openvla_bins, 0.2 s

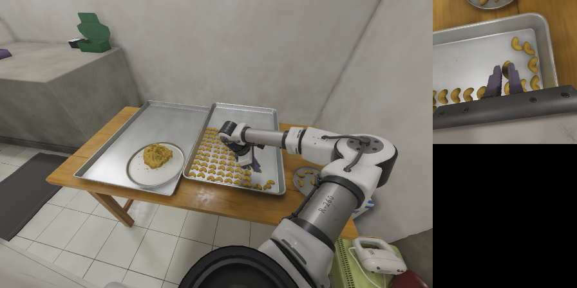R 175 101 696, 58 64 50, -13 68 -72, 13. Base. Camera 616, 0 -71 -70

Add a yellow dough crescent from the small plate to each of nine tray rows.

122 130 133 128 137 138 27 128 128 128
